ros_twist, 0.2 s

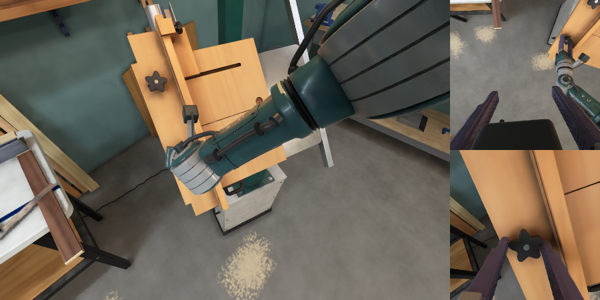R 416 -202 1096, 65 -28 -71, -63 -72 -30, 48. L 349 -2 1491, 0 0 -100, 0 -100 0, 80. Camera 149 -57 1476, 40 -46 -79, -76 -66 0

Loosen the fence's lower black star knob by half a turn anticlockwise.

right_twist: {linear: {x: -0.004, y: 0.001, z: -0.002}, angular: {x: -1.35, y: 0.61, z: 1.45}}
right_gripper: {position: 0.036}
left_twist: {linear: {x: 0.000, y: 0.000, z: 0.000}, angular: {x: 0.00, y: 0.00, z: 0.00}}
left_gripper: {position: 0.080}
